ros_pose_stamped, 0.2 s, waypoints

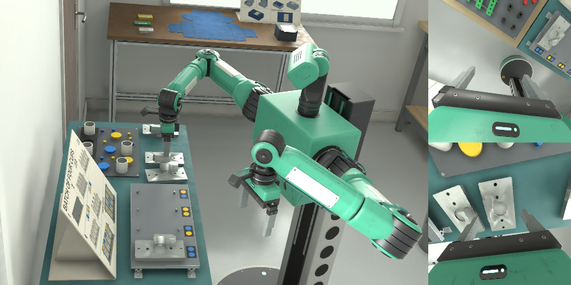R 372 -404 59, 0 0 -100, -33 -94 0, 96. L 474 379 337, 0 0 -100, 0 -100 0, 110. Camera 1174 1302 1228, -44 -74 -51, -89 45 12
right_pose: {position: {x: 0.3722, y: -0.4036, z: 0.0589}, orientation: {x: -0.986, y: 0.167, z: 0.003, w: 0.002}}
right_gripper: {position: 0.0959}
left_pose: {position: {x: 0.4741, y: 0.3793, z: 0.3367}, orientation: {x: -1.000, y: 0.000, z: 0.001, w: 0.001}}
left_gripper: {position: 0.1100}

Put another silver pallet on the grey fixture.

right_pose: {position: {x: 0.3717, y: -0.4039, z: 0.0431}, orientation: {x: -0.986, y: 0.168, z: 0.003, w: 0.002}}
left_pose: {position: {x: 0.4740, y: 0.3793, z: 0.3367}, orientation: {x: -1.000, y: 0.000, z: 0.000, w: 0.000}}
